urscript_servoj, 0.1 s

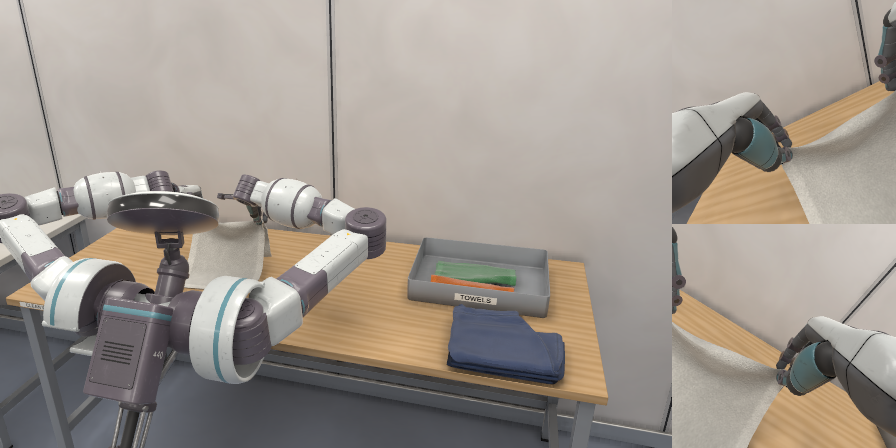R joints 136 26 -88 101 48 -74 77, 862 80 991, 29 9 -95, 95 8 29, 0, tips 23 52 151, 31 72 154, 5 68 153. L joints -25 116 69 111 57 -55 66, 840 311 994, 31 -5 -95, -95 -8 -31, 0, tips 23 -49 152, 30 -69 155, 6 -66 153. Torso joints 253. Base. Camera -904 -743 1799, 88 27 -40, 28 -96 -2
servoj([2.3747, 0.4497, -1.5303, 1.7596, 0.8347, -1.2986, 1.3444]) # right
rq_move(255) # right
set_thumb([0.023, 0.052, 0.151]) # right
set_index([0.031, 0.072, 0.154]) # right
set_middle([0.005, 0.068, 0.153]) # right
servoj([-0.4312, 2.0302, 1.2065, 1.9459, 0.9904, -0.9607, 1.1580]) # left
rq_move(255) # left
set_thumb([0.023, -0.049, 0.152]) # left
set_index([0.030, -0.069, 0.155]) # left
set_middle([0.006, -0.066, 0.153]) # left
set_torso([0.253])
set_base([0.000, 0.000, 0.0000])

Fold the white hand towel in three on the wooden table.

servoj([2.3629, 0.4517, -1.5369, 1.7612, 0.7711, -1.2738, 1.3611]) # right
set_thumb([0.023, 0.062, 0.147]) # right
set_index([0.030, 0.061, 0.150]) # right
set_middle([0.006, 0.065, 0.152]) # right
servoj([-0.4475, 2.0289, 1.2044, 1.9468, 0.9151, -0.9321, 1.1978]) # left
set_thumb([0.023, -0.063, 0.147]) # left
set_index([0.029, -0.057, 0.151]) # left
set_middle([0.006, -0.064, 0.152]) # left
